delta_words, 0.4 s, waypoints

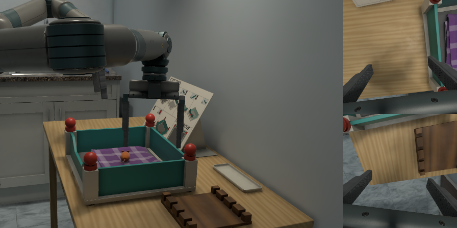R -33 337 1001, 1 99 -17, 100 0 6, 128. L -278 336 1618, 13 99 6, 38 0 -93, 128. Base. Camera 565, 1 25 97, 100 -5 0

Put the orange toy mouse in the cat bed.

done
